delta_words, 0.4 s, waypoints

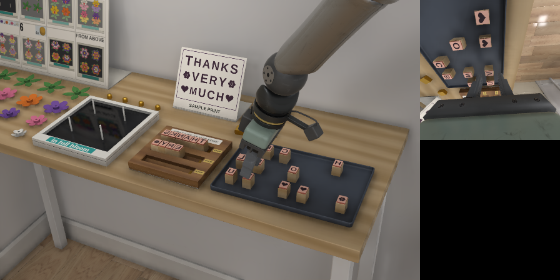R 54 647 897, -26 96 13, -44 0 -90, 35. Base. Camera 705, -2 55 84, 100 4 0

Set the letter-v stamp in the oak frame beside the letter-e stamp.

R down 27 away 1 B500500500
